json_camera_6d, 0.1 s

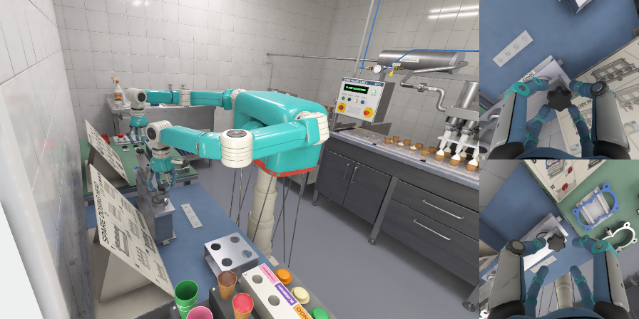R -489 -94 1175, -8 92 39, 79 -18 59, 56, tips 0 -35 123, 35 0 123, 0 34 123, -34 0 123. L -285 102 890, -8 92 39, 65 34 -68, 46, tips 0 29 123, 30 0 123, 0 -30 124, -30 0 124. Base. Camera 736, 8 -92 -39
{"right": {"position": [-0.489, -0.094, 1.175], "rotation": [-0.612, -0.351, 0.709, 0.787, -0.179, 0.591], "gripper": 0.056, "thumb": [0.000, -0.035, 0.123], "index": [0.035, 0.000, 0.123], "middle": [0.000, 0.034, 0.123], "ring": [-0.034, 0.000, 0.123]}, "left": {"position": [-0.285, 0.102, 0.890], "rotation": [0.758, -0.200, 0.621, 0.648, 0.343, -0.680], "gripper": 0.046, "thumb": [0.000, 0.029, 0.123], "index": [0.030, 0.000, 0.123], "middle": [0.000, -0.030, 0.124], "ring": [-0.030, 0.000, 0.124]}, "base": [0.000, 0.000, 0.000]}

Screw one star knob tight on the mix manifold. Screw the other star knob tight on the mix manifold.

{"right": {"position": [-0.491, -0.081, 1.180], "rotation": [-0.665, -0.338, 0.666, 0.742, -0.204, 0.638], "gripper": 0.055, "thumb": [0.000, -0.035, 0.123], "index": [0.035, 0.000, 0.123], "middle": [0.000, 0.034, 0.124], "ring": [-0.035, 0.000, 0.123]}, "left": {"position": [-0.285, 0.101, 0.890], "rotation": [0.760, -0.200, 0.619, 0.645, 0.344, -0.682], "gripper": 0.046, "thumb": [0.000, 0.029, 0.123], "index": [0.030, 0.000, 0.123], "middle": [0.000, -0.030, 0.124], "ring": [-0.030, 0.000, 0.124]}, "base": [0.000, 0.000, 0.000]}
